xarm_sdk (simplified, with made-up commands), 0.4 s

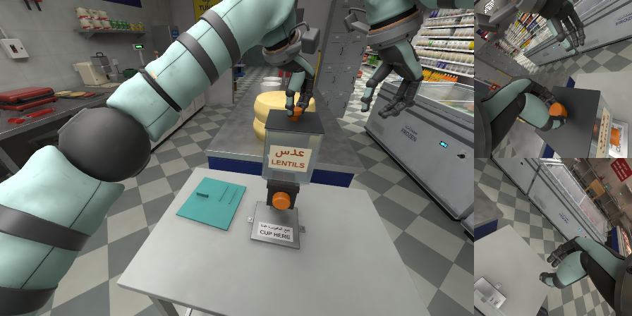R 548 -251 413, 3 19 -98, -13 -97 -19, 22, tips 13 22 104, 17 56 105, 3 56 105. L 574 -104 402, -3 -3 -100, -70 71 0, 22, tips 12 -20 104, 17 -55 106, 3 -56 104. Base. Head 3 23. Camera 188 3 533, 83 5 -56, 5 -100 -1
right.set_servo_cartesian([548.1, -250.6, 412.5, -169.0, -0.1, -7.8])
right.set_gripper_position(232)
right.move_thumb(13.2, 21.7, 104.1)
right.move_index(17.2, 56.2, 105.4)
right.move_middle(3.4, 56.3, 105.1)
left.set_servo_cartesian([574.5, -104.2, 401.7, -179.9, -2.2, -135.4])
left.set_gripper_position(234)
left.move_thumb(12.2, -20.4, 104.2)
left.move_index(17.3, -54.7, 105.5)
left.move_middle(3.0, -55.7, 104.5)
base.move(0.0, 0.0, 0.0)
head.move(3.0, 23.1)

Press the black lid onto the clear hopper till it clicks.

right.set_servo_cartesian([547.5, -250.3, 412.8, -169.0, -0.1, -7.8])
right.set_gripper_position(238)
right.move_thumb(13.2, 21.5, 104.1)
right.move_index(17.2, 56.1, 105.4)
right.move_middle(3.9, 56.0, 105.0)
left.set_servo_cartesian([573.7, -103.8, 392.7, -179.9, -2.2, -135.4])
left.set_gripper_position(58)
left.move_thumb(16.3, -59.5, 84.6)
left.move_index(16.1, -24.7, 90.5)
left.move_middle(4.4, -41.3, 98.8)
base.move(-0.1, 0.0, 0.0)
head.move(2.8, 23.2)
